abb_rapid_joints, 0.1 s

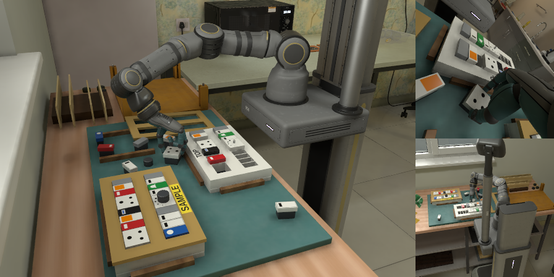R joints 21 80 70 60 -38 94 -115, 485 133 851, 0 0 -100, -85 52 0, 24, tips 13 13 104, 13 64 105, 5 36 60. Torso joints 536. Base. Camera 681 949 1321, -30 -83 -46, -94 34 0
MoveAbsJ [21.0,80.2,70.5,59.9,-37.7,94.2,-115.2], vmax, fine, tool0;
g_MoveTo 24.0;
Set_thumb [13.1,13.4,104.4];
Set_index [13.1,63.8,105.4];
Set_middle [5.1,36.2,59.9];
Set_torso [536.0];
Set_base [0.0,0.0,0.0];

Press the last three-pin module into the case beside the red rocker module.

MoveAbsJ [21.7,78.8,71.1,60.8,-36.6,94.3,-113.4], vmax, fine, tool0;
g_MoveTo 9.0;
Set_thumb [14.1,30.2,101.5];
Set_index [14.5,47.8,102.4];
Set_middle [5.1,36.2,57.0];
Set_base [0.0,-0.1,0.0];
